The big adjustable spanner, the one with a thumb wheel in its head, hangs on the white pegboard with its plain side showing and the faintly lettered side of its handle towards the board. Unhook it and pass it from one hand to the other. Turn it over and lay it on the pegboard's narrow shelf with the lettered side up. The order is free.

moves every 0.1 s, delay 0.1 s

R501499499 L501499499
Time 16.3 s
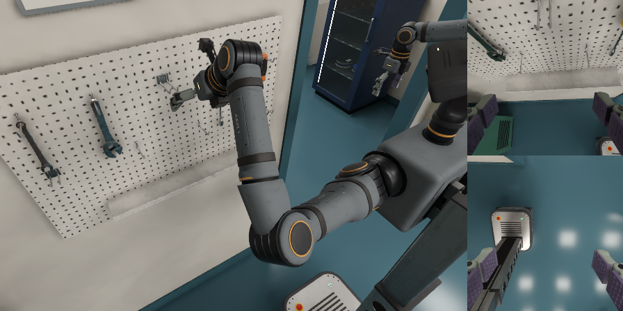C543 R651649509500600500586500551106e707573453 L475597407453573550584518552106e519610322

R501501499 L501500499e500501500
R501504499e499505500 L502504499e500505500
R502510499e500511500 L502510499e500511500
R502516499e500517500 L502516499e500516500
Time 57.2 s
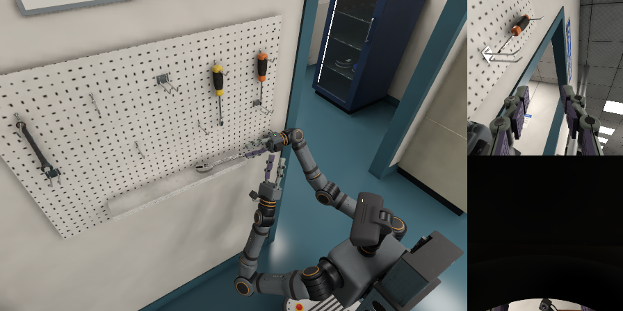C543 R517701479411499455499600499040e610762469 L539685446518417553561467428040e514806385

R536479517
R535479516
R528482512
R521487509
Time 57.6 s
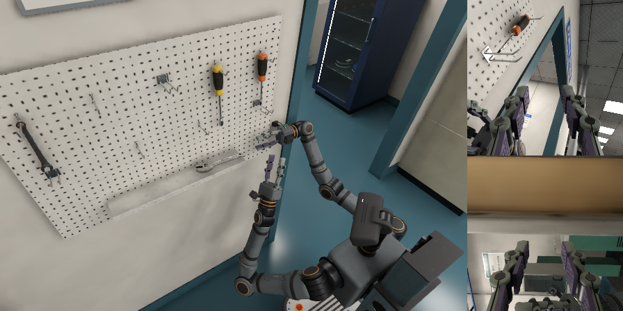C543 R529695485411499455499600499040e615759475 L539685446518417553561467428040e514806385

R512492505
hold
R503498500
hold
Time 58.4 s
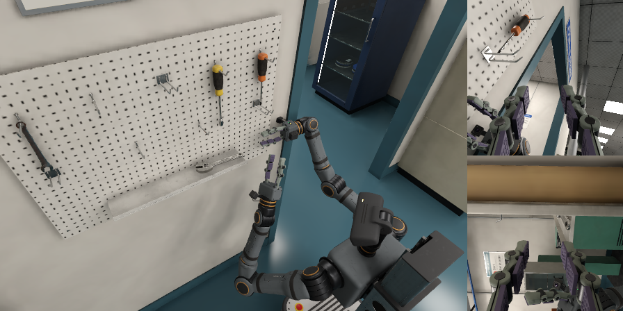C543 R532692487411499455499600499040e618757477 L539685446518417553561467428040e514806385

hold
hold
hold
hold
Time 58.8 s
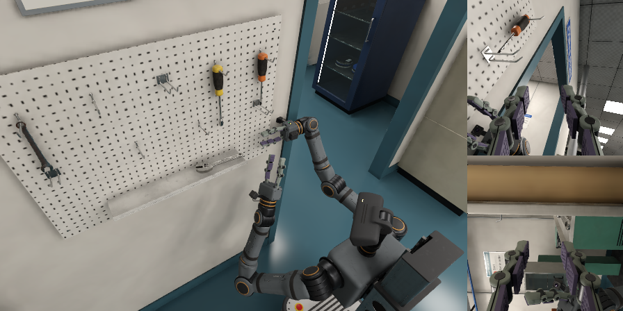C543 R532692487411499455499600499040e618757477 L539685446518417553561467428040e514806385

done
